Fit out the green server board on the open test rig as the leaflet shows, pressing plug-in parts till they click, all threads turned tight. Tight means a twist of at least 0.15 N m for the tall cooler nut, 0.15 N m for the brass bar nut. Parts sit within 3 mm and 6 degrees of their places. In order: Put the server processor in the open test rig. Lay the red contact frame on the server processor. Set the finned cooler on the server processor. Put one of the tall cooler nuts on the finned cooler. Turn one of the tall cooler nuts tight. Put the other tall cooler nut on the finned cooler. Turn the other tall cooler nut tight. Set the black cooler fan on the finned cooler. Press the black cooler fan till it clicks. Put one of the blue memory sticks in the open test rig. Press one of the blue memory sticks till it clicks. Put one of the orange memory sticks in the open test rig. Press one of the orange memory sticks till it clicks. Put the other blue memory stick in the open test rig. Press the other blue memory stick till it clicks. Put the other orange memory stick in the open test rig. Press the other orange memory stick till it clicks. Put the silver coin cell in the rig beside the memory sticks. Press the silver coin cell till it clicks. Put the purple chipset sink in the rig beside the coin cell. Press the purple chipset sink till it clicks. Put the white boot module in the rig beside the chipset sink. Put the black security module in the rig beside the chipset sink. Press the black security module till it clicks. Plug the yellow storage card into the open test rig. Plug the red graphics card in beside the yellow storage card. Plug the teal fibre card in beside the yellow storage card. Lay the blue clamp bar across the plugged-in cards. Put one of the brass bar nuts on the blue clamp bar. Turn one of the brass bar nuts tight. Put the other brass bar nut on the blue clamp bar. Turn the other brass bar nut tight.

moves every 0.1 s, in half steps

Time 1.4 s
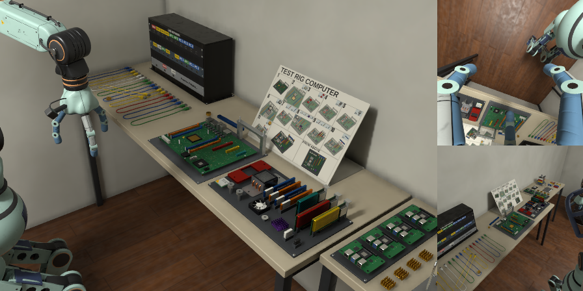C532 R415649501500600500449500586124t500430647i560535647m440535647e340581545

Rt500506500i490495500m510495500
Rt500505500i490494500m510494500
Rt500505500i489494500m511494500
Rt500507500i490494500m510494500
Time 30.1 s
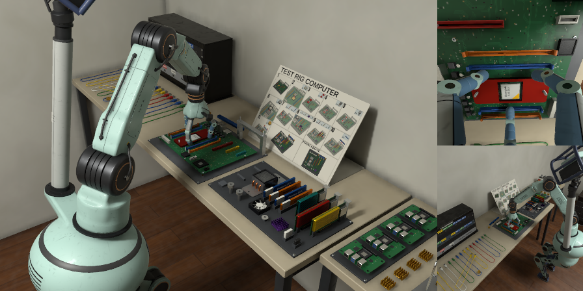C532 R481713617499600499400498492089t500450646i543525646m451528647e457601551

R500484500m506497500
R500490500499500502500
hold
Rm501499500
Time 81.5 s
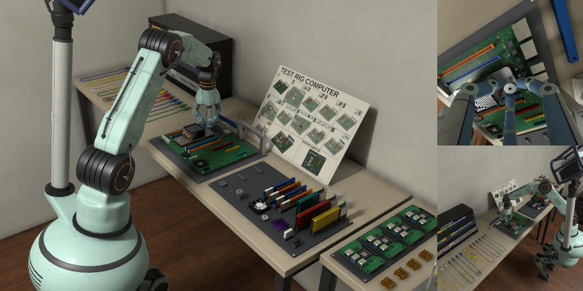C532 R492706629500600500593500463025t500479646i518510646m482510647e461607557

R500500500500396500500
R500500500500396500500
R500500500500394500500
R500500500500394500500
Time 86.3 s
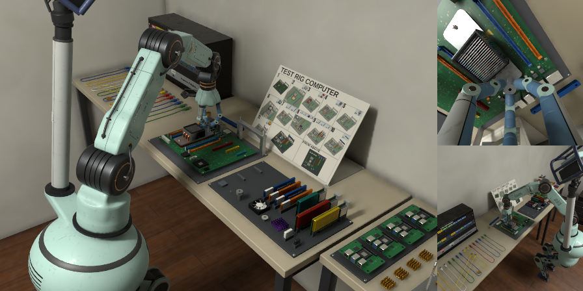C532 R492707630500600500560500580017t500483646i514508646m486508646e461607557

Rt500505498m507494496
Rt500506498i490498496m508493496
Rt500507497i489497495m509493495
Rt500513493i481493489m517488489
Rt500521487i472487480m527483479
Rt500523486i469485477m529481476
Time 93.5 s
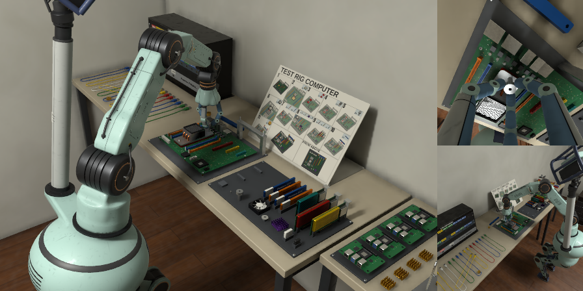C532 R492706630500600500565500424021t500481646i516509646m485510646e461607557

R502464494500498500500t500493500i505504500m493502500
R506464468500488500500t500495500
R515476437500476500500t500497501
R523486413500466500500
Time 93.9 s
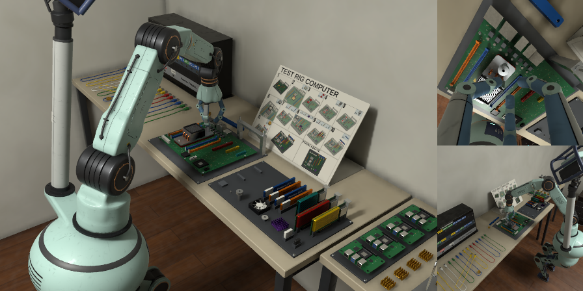C532 R494700620500600501574500433033t500476646i521512646m479512646e460602551

R525496401500460500500
R526500397500456500500
R527500395498456499500
R527500395498456499500
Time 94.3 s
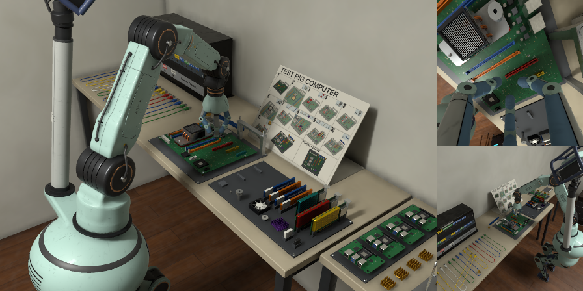C532 R500699598500600501592500460033t500475647i521512646m478512646e459593537

R525500395497456501500
R525500395497454501500
R526500397498454499500
R526500397498456499500
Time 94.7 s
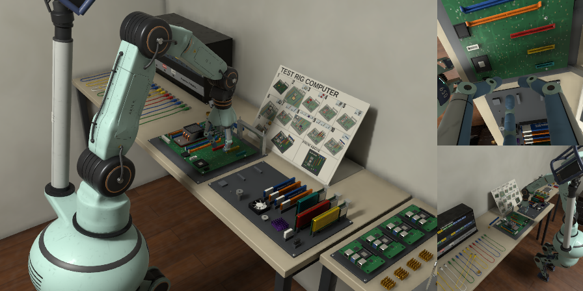C532 R506700575500600501600500493033t500475647i521512646m478512646e456588526

R528500393500456500500
R527500395500456500500
R527500395498454499500
R525500396496454499500
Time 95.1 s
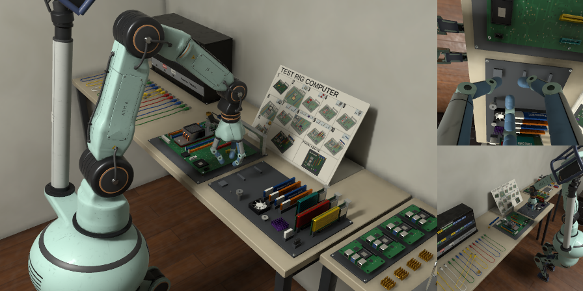C532 R512700552500600501597500526033t500475647i521512646m478512646e453585518

R526500399498456499500
R524500405498460499500
R521502419498466499500
R517516438498474499500
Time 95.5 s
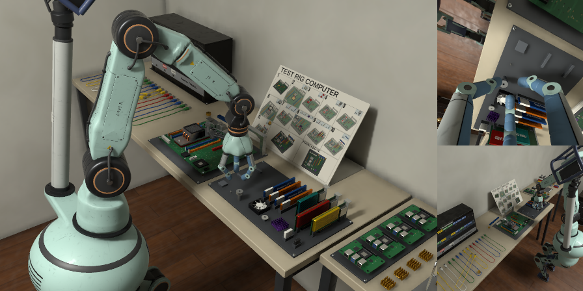C532 R517700533500600501586499551033t500475647i521512646m478512646e451583514

R512530458498484499500
R508532477498492499500
R503526492
R501516498
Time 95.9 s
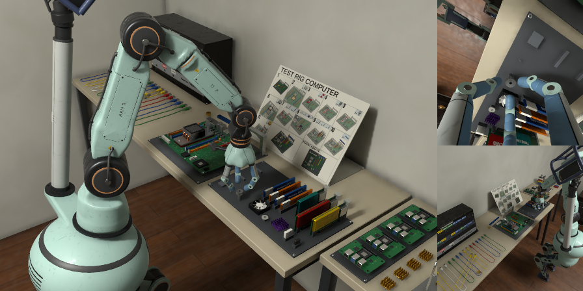C532 R518706529500600501583500556033t500475647i521512646m478512646e455585514

hold
hold
hold
hold
R502514501500498500500
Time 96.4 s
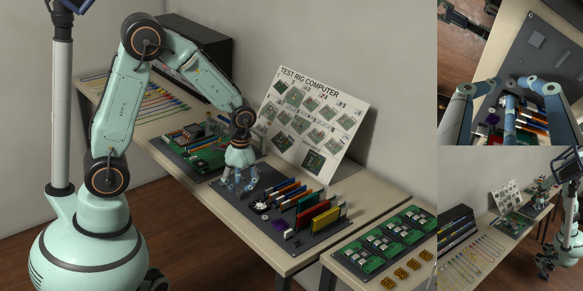C532 R518707529500600500583499556033t500475647i521512646m478512646e456585514

R506528502
R504530501
R502524501
hold
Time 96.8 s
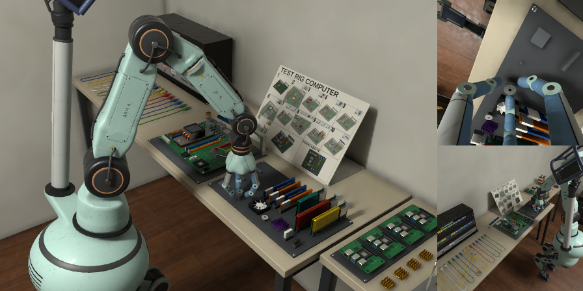C532 R519713529500600500583500556033t500475647i521512646m478512646e460587516

R500502500
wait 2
R501500498t500505500i497498501m503498501
R503502497
Rt500505500i496498500m504498500
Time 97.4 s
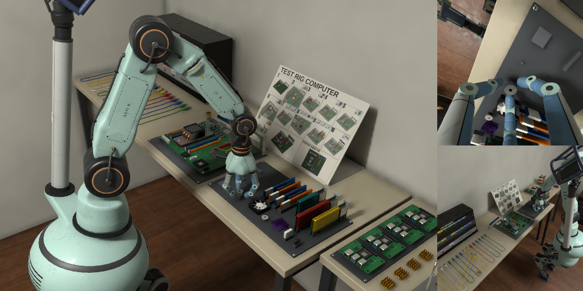C532 R519713529500600500583500556030t500478647i520511647m479512647e461587516

Rt500505500i495497500m505497500
Rt500505500i495497500m505497500
Rt500505500i495497500m505497500
Rt500500499i500500499m505497499
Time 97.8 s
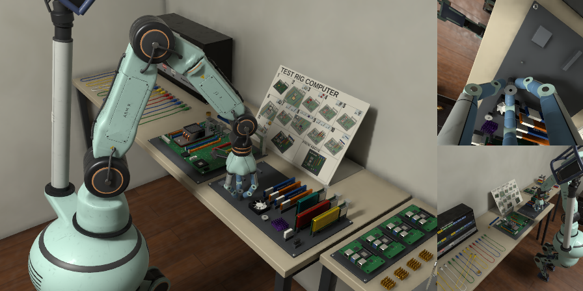C532 R519713529500600500583500556020t500483647i516510648m485509647e461587516

R500500500t500502499i497498498m502499499
Rt500506497i492495496m505497497
R500498500t500509497i489493495m508496496
R497486501
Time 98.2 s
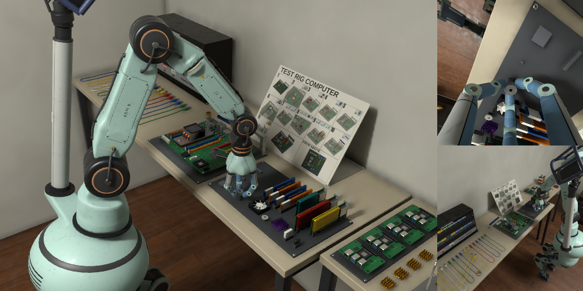C532 R519713529500600500583500556018t500484647i515509647m486508647e461587516

R495470503
R491452508
R489442515499496502500
R482452530499472502500
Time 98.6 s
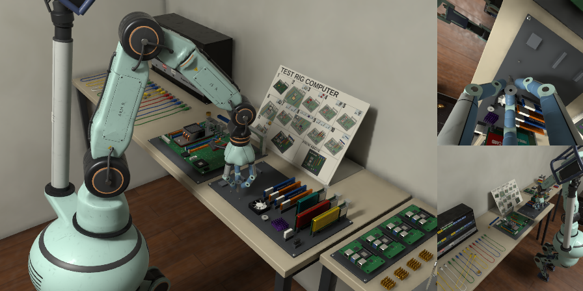C532 R517704530500600500582500557017t500484647i515509647m486508647e454584514

R473468544500446500500
R468484550500434500500
R466496552500430500500
R467500554502428501500
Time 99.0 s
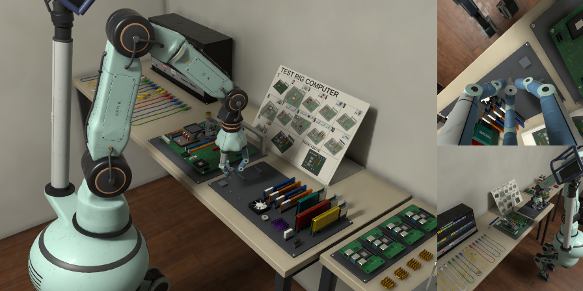C532 R511699540500600500549500587017t500484647i515509647m486508647e448583514

R465500554502428501500t500509496i489492495m509494495
R464500555499428502500t500508496i490493495m508495496
R465500554499430502500t500509496i489492494m509495495
R467500554502430501500i488491494m510494495
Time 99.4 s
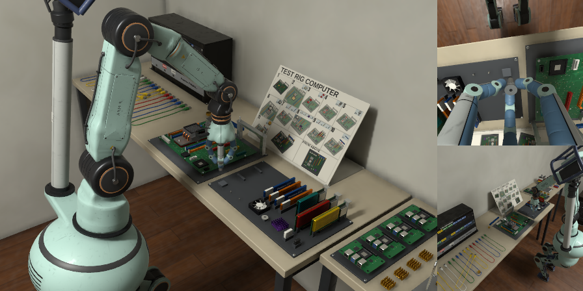C532 R504699551500600500503500600017t500484647i515509647m487508646e447582515

R465500554502430501500i489492494m509495495
R465500554500430500500i488491494m510494495
R465500554500430500500t500510496
R467500554502430501500
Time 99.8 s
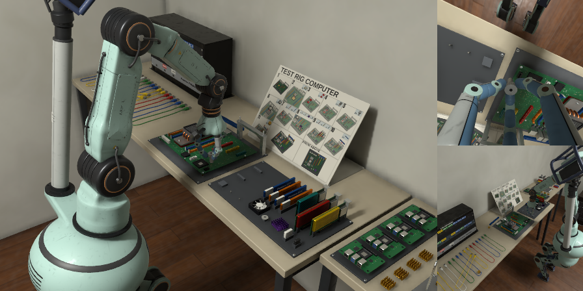C532 R495699564500600500447501585017t500484647i516509647m487507646e447583516

R467500554502428501500t500509496i488492494m509495496
R467500552502430501500t500510495i487491493m510494495
R465500554501428503500
R465500554499428502500
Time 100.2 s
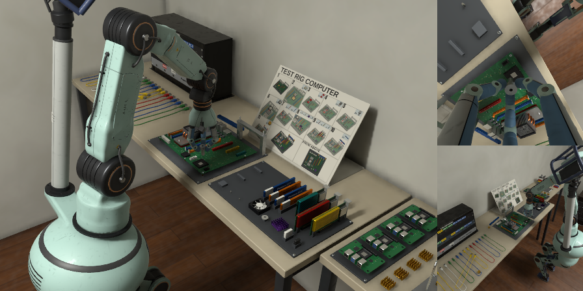C532 R488699575500600500411500545017t500484647i516509647m487508646e448584520

R465500554500430500500
R465500554502430501500
R465500554502430501500
R465500554502428501500
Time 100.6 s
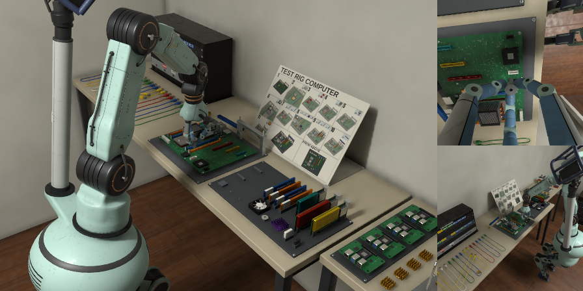C532 R480699587500600500400500493017t500484647i516509647m487508646e449585525

R467500554502428501500
R467500552500430500500
R465500554500430500500
R464500555502428501500
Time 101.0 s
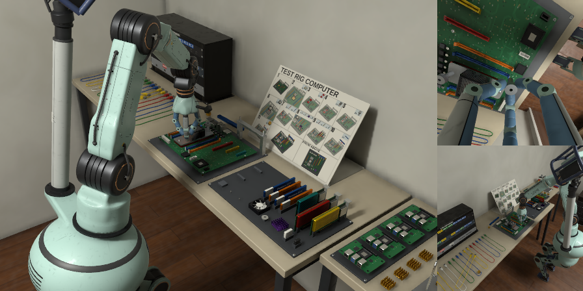C532 R473699599500600500418500443017t500484647i516509647m487508646e449587531

R466500552502432501500
R469504549500438500500
R473512542500448500500
R485520526502468501500
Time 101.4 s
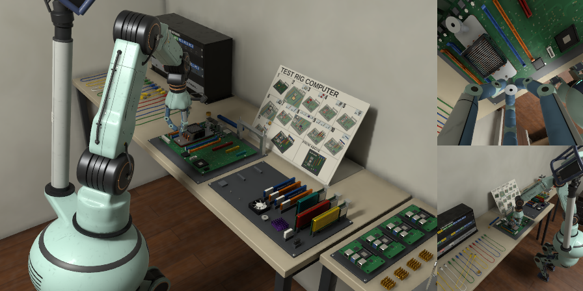C532 R466700609500600500452500412017t500484647i516509647m487508646e449590538

R495522509t501508496i489492494m508495496
R498514499t501507497i490493495m506496497
R500504500t501507497
Ri489492494
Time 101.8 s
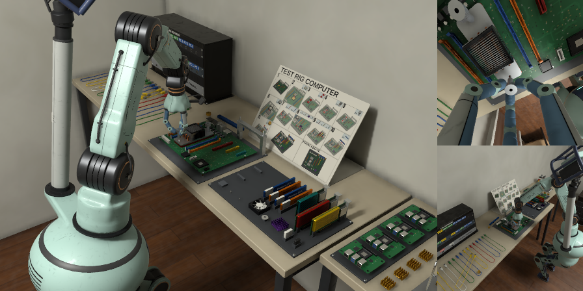C532 R465703610500600501456500410017t500484647i516509647m487508646e449591540

Rt501508497
hold
hold
R500502500
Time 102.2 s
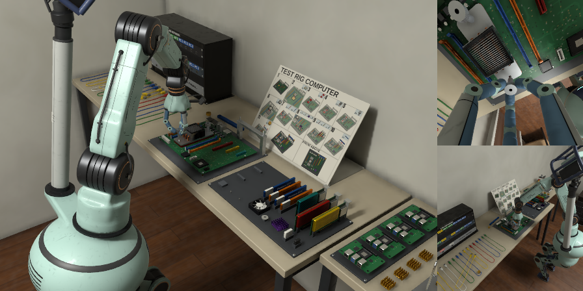C532 R465703610500600501456501410017t500484647i515509647m487507646e449591540

R500508500
R500510500497500501500
R500510500t501508496m505497497
R500510500500500500500
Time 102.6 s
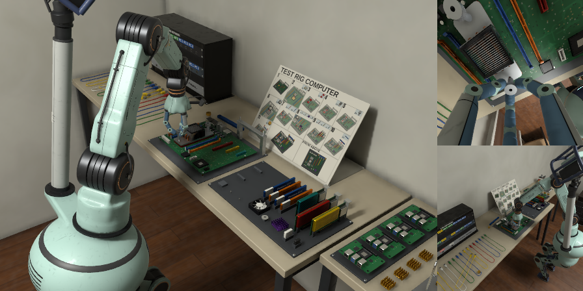C532 R465705610499600500456499410017t500484647i515509647m486508647e449592542

R500508500
R500508500
R499510502
hold
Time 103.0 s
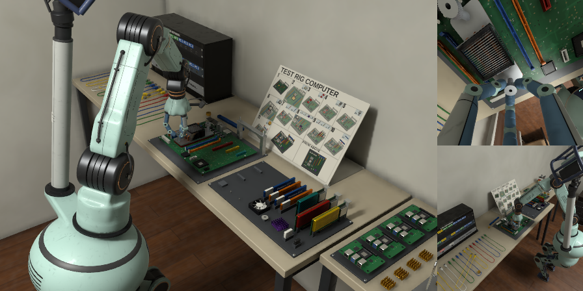C532 R465707610500600500456500410017t500484647i515509647m486508646e450593543

R500500500t501508497m508495497
Rt501509496i489492494m508495496
Rt501509496
Rt501509496
Rt501509496
hold
R500500500500502500500
R500500500500532500500
